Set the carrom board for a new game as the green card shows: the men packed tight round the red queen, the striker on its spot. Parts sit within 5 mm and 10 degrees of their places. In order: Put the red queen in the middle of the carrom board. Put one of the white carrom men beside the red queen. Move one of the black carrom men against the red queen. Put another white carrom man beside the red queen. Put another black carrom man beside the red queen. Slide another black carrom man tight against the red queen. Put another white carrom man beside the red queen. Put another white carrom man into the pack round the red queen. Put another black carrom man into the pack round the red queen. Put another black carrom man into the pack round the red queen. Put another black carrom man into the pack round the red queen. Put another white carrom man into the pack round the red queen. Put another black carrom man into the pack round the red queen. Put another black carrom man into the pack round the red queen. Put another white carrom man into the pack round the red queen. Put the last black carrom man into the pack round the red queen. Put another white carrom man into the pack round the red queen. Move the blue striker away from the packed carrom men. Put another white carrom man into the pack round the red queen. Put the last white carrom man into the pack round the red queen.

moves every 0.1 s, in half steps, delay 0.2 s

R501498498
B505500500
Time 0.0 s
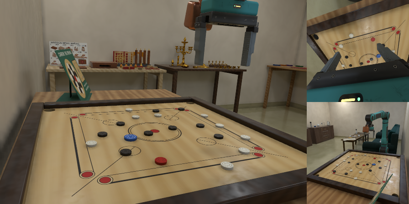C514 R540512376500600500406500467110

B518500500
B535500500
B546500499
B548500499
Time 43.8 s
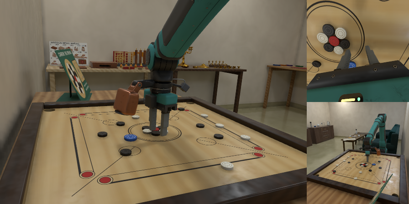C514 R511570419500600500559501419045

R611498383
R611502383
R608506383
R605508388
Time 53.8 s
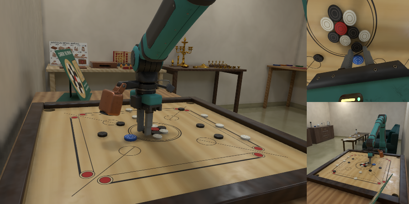C514 R497572425500600499560499420030

hold
R501508498502502501500
R501518498
R503522500
R506516502500502500500
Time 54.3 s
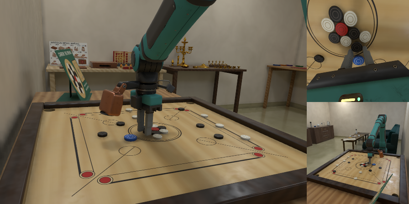C514 R498572425500600500560500420030

R505508504
R506502502500500500515
R502500501500500500500
hold
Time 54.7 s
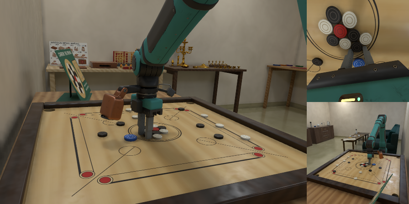C514 R498575426500600500559500419030

hold
R500496497
R493484492
R481470486
R456462485500506500500
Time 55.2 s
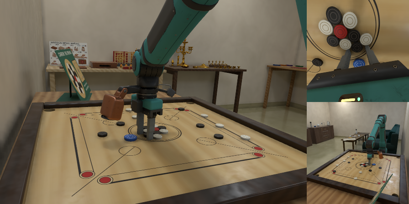C514 R498575426500600500559500419045

R431464489500512500500
R403472494500520500500
R386480496500524500500
R375490497500528500500
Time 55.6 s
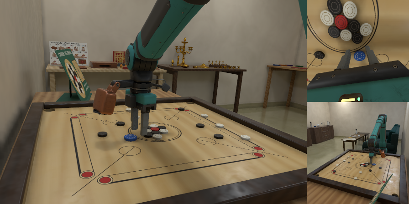C514 R492571424500600500556500417045

R374498495500528500500
R385506497500526500500
R401512496500522500500
R428512497
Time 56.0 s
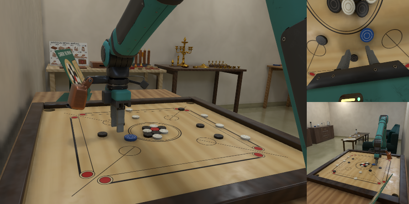C514 R474569424501600500544500410045

R453508497501510503500
R475504498
hold
hold
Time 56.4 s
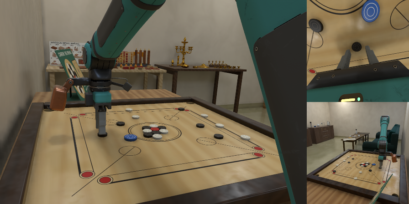C514 R462571424501600500536499407045

R500498500500500500500
hold
hold
R501508498
R501518498
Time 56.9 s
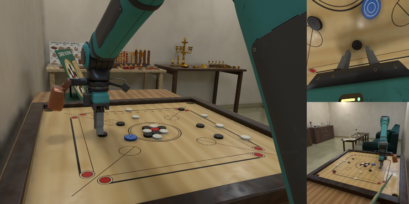C514 R461572424500600500536500407045

R501520498
R503516499
R503508499500498500500
hold
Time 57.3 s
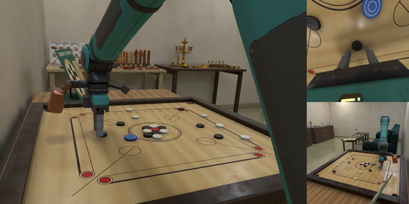C514 R461574424500600500536500407045

hold
R501498498500500500483
hold
hold
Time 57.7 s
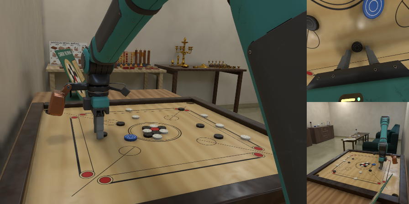C514 R461575424500600500537500407045

hold
R504494500
R513484505
R527472513
R550464526500508500500
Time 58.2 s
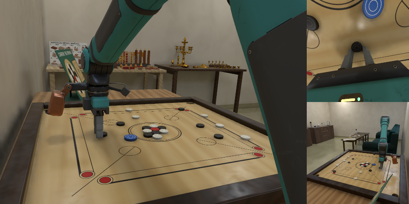C514 R461575424500600500536500407030

R575464538500518500500
R596472552500528500500
R611484559500534500500
R608498557500534500500
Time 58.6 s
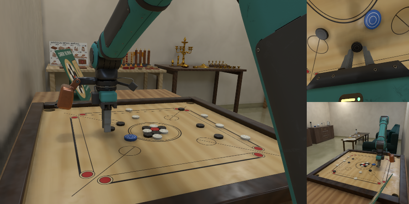C514 R469571428500600500532500405030

R599508549502530501500
R574512537502522500500
R549510523
R527506512500508498500
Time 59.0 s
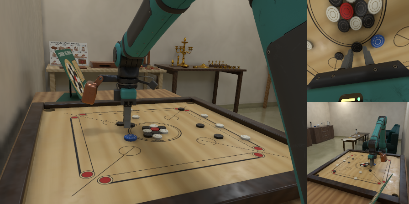C514 R484570436500600500516500401030

hold
hold
hold
hold
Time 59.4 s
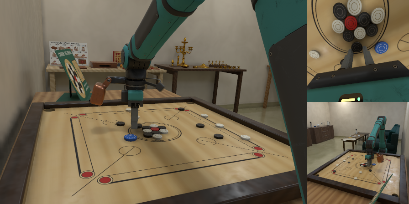C514 R489572438500600500511500401030

hold
R500508498
R500518498500498500500
R502522498
R506516501
R508508501
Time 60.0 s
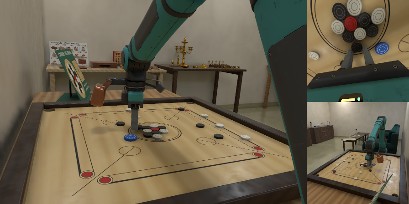C514 R489573438501600500511500401030

R506502501500500502515
hold
R502498498
hold
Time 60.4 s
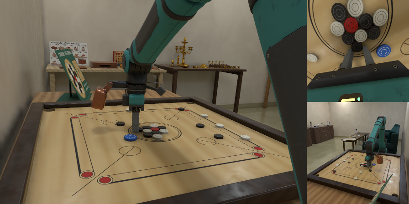C514 R490575439500600500511500401042

R500494498
R492484497
R482472500502502500500
R466466512502508500500
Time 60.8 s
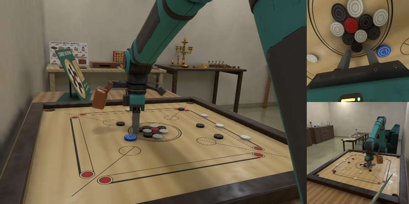C514 R490575439500600499511499401045

R454468531500518500500
R440478550500526500500
R431488562500532500500
R431496563500532500500
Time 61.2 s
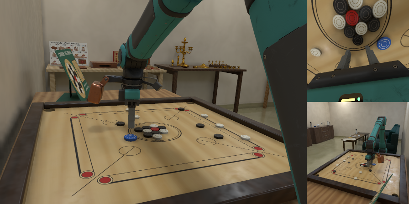C514 R485571441500600500507500400045

R440504558500530500500
R456508544500522500500
R470506528502516500500
R483504514
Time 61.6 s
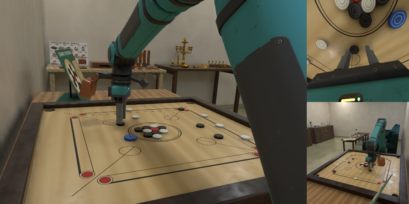C514 R475571450500600499490499400045

hold
hold
hold
hold
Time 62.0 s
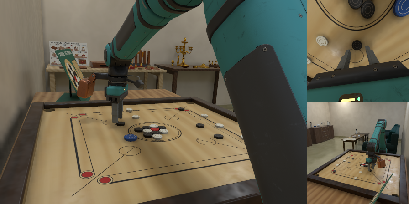C514 R472572453500600500485500401045

R502508498
R502518498
R502520498
R500516498
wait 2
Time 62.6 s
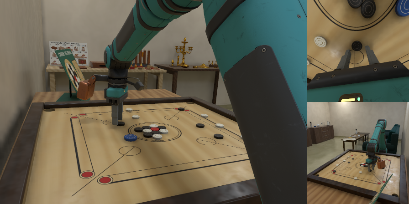C514 R472574453500600500485500401045

hold
R502498500500500500482
hold
hold
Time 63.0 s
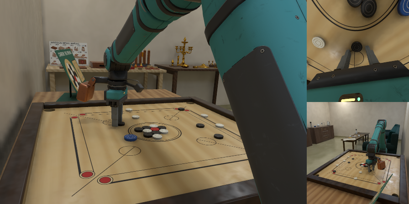C514 R472575453500600500485500401045

hold
R508490499
R520478499
R538468498500506500500
R557466500500514500500
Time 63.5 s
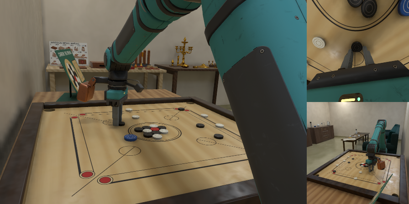C514 R472575453500600500485500401030

R573474501500524500500
R585482502500530500500
R588492502500532500500
R583500502500532500500
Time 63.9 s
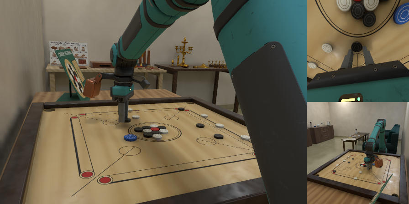C514 R479571453500600500480500402030

R569506501500526500500
R548506498500518500500
R530504499
R513500499500506500500
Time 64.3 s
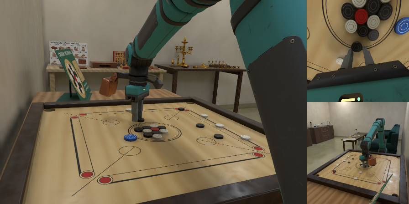C514 R491571454500600500464500407030

hold
hold
hold
hold
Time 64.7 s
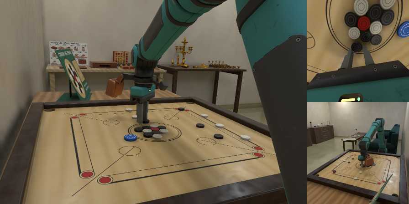C514 R495572454500600500460500408030

R501510497
R501520497
R502522495
R504516494
R506506493
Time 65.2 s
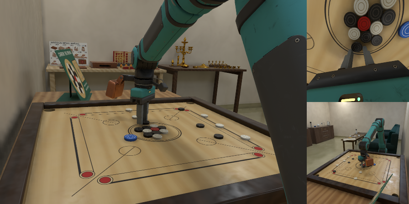C514 R495573454500600500460500409030

R504502494502500499515
hold
hold
hold
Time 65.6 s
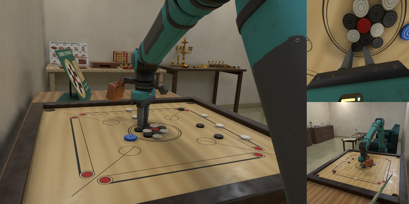C514 R496575453500600500460500409040

R499494498
R492484501
R484472509500502500500
R480466524500512500500
R477468543500524500500
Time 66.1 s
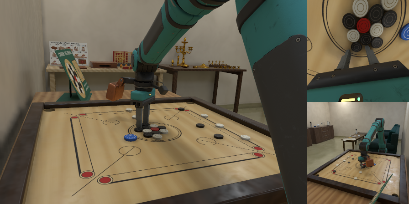C514 R495575453500600500460500409045

R477476561500538500500
R473484576500546500500
R473492584500552500500
R471498585500554500500
